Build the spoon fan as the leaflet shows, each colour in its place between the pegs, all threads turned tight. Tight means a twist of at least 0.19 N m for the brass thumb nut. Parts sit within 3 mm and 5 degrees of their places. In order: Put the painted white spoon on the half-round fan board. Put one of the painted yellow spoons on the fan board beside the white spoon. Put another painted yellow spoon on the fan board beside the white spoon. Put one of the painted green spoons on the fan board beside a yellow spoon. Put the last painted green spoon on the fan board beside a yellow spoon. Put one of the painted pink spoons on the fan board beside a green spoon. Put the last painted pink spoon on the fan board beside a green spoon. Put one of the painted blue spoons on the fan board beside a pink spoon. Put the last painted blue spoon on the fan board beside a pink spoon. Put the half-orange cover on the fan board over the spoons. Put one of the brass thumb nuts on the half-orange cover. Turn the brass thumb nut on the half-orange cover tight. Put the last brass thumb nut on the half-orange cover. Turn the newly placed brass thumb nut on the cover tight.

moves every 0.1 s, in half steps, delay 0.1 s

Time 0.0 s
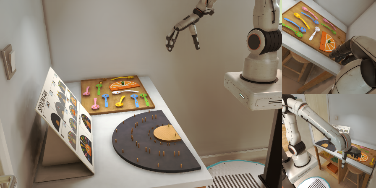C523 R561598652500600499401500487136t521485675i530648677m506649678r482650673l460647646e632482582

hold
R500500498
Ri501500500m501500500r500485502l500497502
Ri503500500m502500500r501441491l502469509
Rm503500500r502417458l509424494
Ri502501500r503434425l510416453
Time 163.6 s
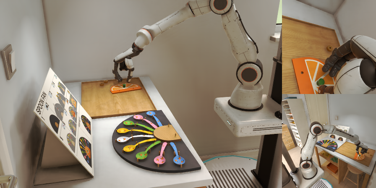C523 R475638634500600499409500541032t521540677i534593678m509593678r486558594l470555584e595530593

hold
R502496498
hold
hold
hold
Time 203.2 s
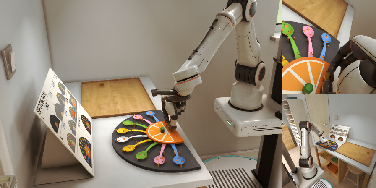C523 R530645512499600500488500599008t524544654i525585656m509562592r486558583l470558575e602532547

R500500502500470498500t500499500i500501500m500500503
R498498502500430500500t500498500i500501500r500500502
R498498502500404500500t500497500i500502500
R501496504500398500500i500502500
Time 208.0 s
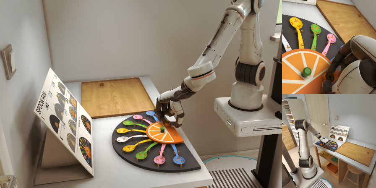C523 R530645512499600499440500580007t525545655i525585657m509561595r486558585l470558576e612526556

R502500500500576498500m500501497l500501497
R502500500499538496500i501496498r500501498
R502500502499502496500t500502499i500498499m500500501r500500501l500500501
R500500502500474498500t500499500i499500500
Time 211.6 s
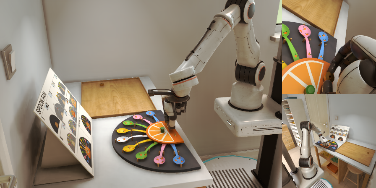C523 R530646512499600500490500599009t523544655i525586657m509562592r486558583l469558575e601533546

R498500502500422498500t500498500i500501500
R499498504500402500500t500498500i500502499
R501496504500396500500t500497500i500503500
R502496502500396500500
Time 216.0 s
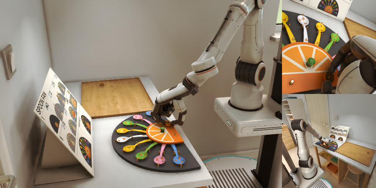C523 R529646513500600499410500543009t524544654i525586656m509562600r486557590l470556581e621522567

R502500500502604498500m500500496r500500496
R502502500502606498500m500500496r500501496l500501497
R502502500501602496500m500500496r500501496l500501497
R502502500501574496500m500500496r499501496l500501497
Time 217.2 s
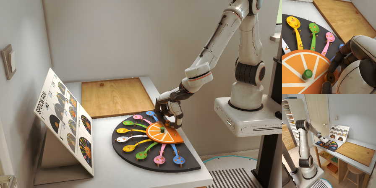C523 R529646512501600500429500570013t524541654i525588657m509562595r487558584l469558576e611527555

R500496502498404502500
R501496504498414502500t500501500i499502500m500500505r500499503l501498503
R501496504498430502500t500502500m500500508l501498506
R500498502498440500500m500500508r499499503
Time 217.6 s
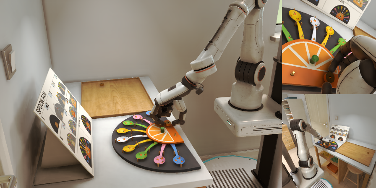C523 R529646513501600501400501508014t524540654i525590657m509562598r487557586l470556578e623522570

R500498502498448500500m500500503r499500503l500500505
R498496502496468502500t500501500m500500503r500500503l500500503
Rr500500503
Rr500500503l500500501
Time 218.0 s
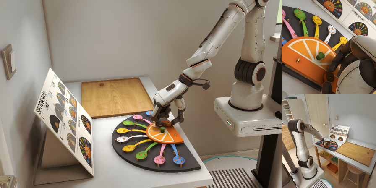C523 R529646512500600501403500477013t524542654i524591657m509561604r486556590l470556583e627521575

hold
Rt500503500i500496500r500501502
R500498502t501505500i501495500
R500496502t501499500i501495500
Rt500498500i501494500
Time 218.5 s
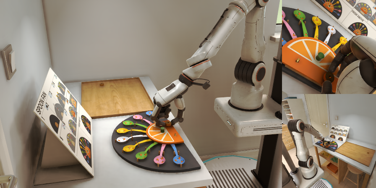C523 R529646512500600500403500478010t524544655i525588657m509561605r486557593l469556584e627521575

R500498502t500499500i500499500
Rt500503499i500498498r500500499
Rt500506498i500496497m500500496r500500496l501500497
Rt501506498i501494497r500500496l501501496
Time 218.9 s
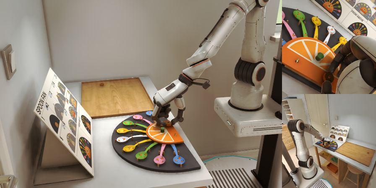C523 R529646512500600500402500478009t525543654i525586657m509562605r486557593l469556584e627521575

R500498502500506500500m500500495r500500496
R502498502500528498500t500506498i501494497m500500495r500500496l501501497
R502498502500550500500r500500496l501501497
R502498502500560500500m500500496r500501496l500501497
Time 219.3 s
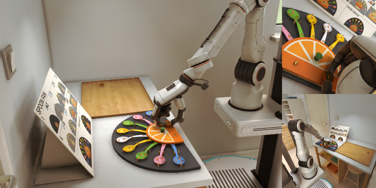C523 R529646513501600500400501492008t524544654i525585656m509562598r486557587l470557579e626521574

R502498502500570500500t501506498i501494498m500500496r500501496l500501497
R502498500502584500500
R502500500502594500500m500500496r499501496l500501497
R502500500502600500500
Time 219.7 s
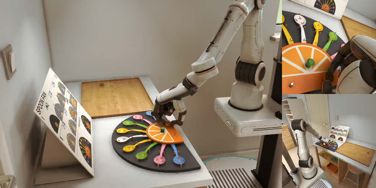C523 R530646513500600499412500547008t524544655i525585657m509562593r486558583l470558575e620522566

R502500500502604498500m500501497r499502498l500501497
R502500500502604498500
R500500500500592498500m500502499r500502499
R500500500499564496500
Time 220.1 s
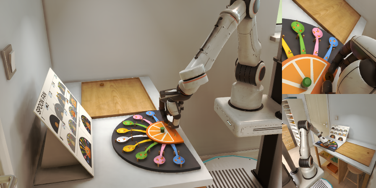C523 R530646512499600500470500596008t524544655i525585657m509563590r486560580l469560572e607529551

R500500500499534496500t501503499i501497499
R500500500500504498500t500501500i500499500m500499500r500499500
R498500502500470500500t500499500i500501500
R499500504500430500500t500498500
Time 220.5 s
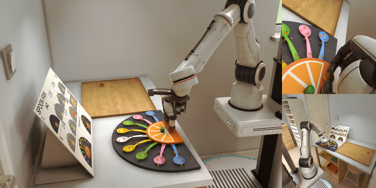C523 R530646512500600500488500599009t524544655i525586657m509563589r486560580l469560572e601533546

R499498504500404500500t501497500i500502500
R501496504500396500500t500497500i499503500
R500496502500396500500t500497500
R500496502500400502500
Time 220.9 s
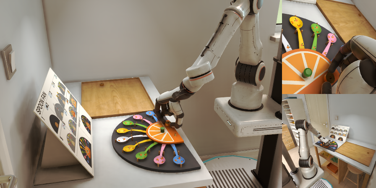C523 R529646513501600500426501568014t524540655i525589657m509563589r486559580l469560572e613526557

R500496502498402502500t500501500i500502500m500499506r500500504l500500503
R502496502498414502500t500503500i500502499m500498510r500499505l500498504
R501496504498426502500m500498510r500498510l501497508
R501498504498438500500t500506500i500495500m500501510r500498511l501497510
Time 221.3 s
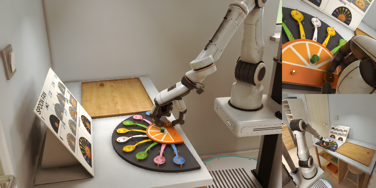C523 R529646512501600501400501505014t524541655i525591657m509561597r486559584l469558576e623522570

R500496502496460501500
Ri500495500
R498496502498504502500t500499499i500499499
R500498502498526500500t501501498i501497498m500500499r500500499l501500499
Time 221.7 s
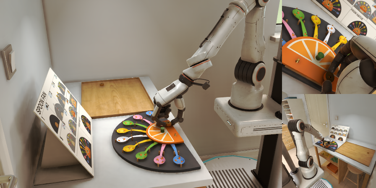C523 R529646512501600501402501481009t524544655i525587657m509562605r486557594l469556585e627521575

R500498502498554500500t501504498i501495498m500500495r500500496l501500496
R500498502500572500500t501505498i501494498
R502498500502584500500m500500495r500500496l501501496
R502500500502594500500t501507498i501494498m500500496r500500496l501501496
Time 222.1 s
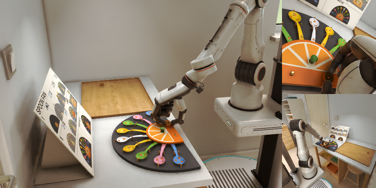C523 R529646513500600499403501523008t524544654i525585657m509562600r486557590l470556581e624522571

R502500500502600500500m500500496r500500496
R502500500500602498500t501507498m500500496r500501496l500501497
R502500500500606498500m500500496r500501496l500501497
R502500500502606498500m500500496r499501496l500501497
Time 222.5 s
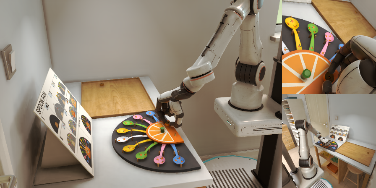C523 R530646513499600499445501583008t524544655i526585657m509562595r486557585l470558576e613526557

R502502498501584496500m500500496r499501496l500501497
R500502500499548496500m500501497
Rt501503499i500497499m500501500r500501500l501500500
R500500502500492498500t500499500i500499500m500500502r500500502l500499502
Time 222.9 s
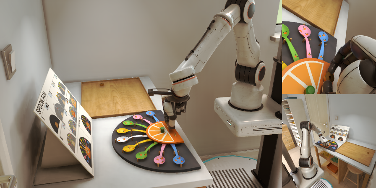C523 R530646512499600499493500600008t524544655i525585657m509563590r486558581l469559573e601533546

R498500502502460498500t500498500i500501500
R498500502502424498500t500498500i500502500l500500501
R500498502500402500500t500498500i500502500
R501496504498396500500t500497500i500503500
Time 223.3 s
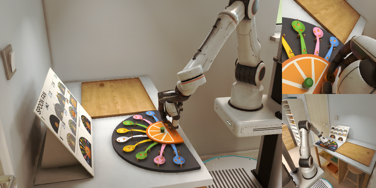C523 R530646512501600500455500589012t523542655i525587657m509563592r486558583l469558575e606530550

R502496504498396500500t500497500
R500496502498396502500t500497500
R500496502498404502500t501500500i500502499m500499505r500499503l501499503
R502496502498418502500t501503500m500499508r500497504l501498504
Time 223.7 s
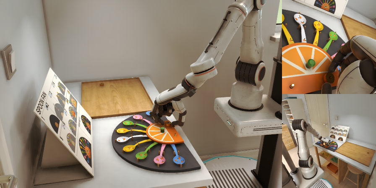C523 R529646512501600501405501531016t523538655i525590657m509563593r486558583l469558575e619523565

R502498504498428502500t501504500i500499500m499500512r500499509l501498509
R501498504498444502500t500507500i500495500r500501508
R498496502496464501500t500505500
R500496502496488501500t500499500i500495500m500500501
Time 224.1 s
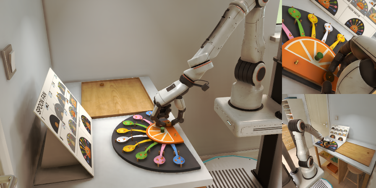C523 R529646512501600501401501483010t524544655i525588657m509562605r486557593l470556584e626521574

R500496502498508500500t500499499i500499499
R500498502500532500500t500502498i500498498m500500499r500500499l500500499
R500500502500558500500t501505498i501495497m500500495r500500496l500500496
R502500502500576502500l501500496
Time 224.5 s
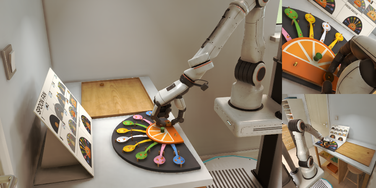C523 R529646513501600500400501496009t524544654i525586656m509562604r486557593l470556584e626521574

R502498500500588500500t501505499m500500495r500500496l501501496
R502498500500596500500t501506498i501495498m500500496r500500496l501501496
R502500500502602500500m500500496r500500496
R502500500502602498500m500500496r500501496l500501497
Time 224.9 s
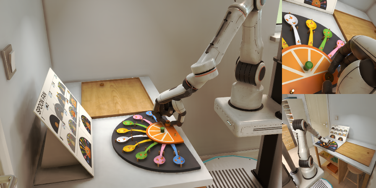C523 R530646513499600499420500560008t524544654i526585656m509562598r486557587l470557578e618523564

R502500500502604498500m500500496r500501496l500501497
R502500500502604498500m500500496r499501496l500501497
R502502498499578496500m500500496r499501496l500501497
R500502500499538496500i500496499m500501497r500501498
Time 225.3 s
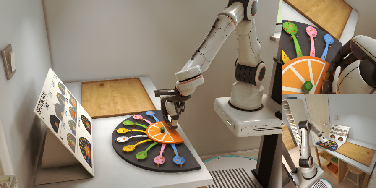C523 R530646512499600500483500599008t524544654i526585656m509562592r486558582l470558574e605531548

R498500502500502498500t500502500i500498500m500500501r500500501l501500500
R498500502500474498500t500499500i501500500m500500503l500499502
R499500504500442498500t500498500i500501499l500499502
R499498504500414500500t501498500i500502499m500500501r500500501
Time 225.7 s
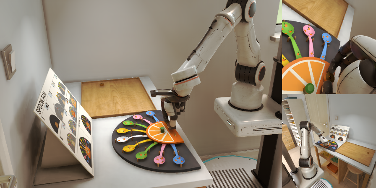C523 R530646512500600500478500597009t523543654i526586656m509562593r486558582l469558575e603532547

R501496504500400500500t500498500i499502500
R502496502500396500500t500498500i500502500
R502496502500398502500
R500496502498402502500
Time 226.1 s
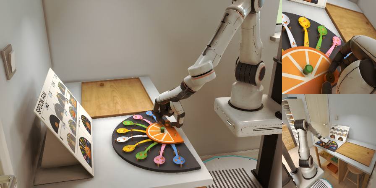C523 R529646512501600501417501556014t524540654i525588656m509562593r486558583l469558575e615525559

R501496504498414502500t500502500i499502500m500499505r500499503l500500502
R501498504498428502500m500500508r500499506l500500504
R502498502496436501500i499502501m500500508r500499506l500500504
R500496502496448501500m500500503r500501504
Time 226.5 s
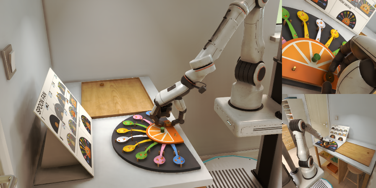C523 R529646512501600501400501491013t524542654i525591656m509562601r486557589l469558579e625521573

R499494504496472502500m500500503r500500503l500500502
Rr500500503l500500502
Rm500501503r500500503
Rl501499502
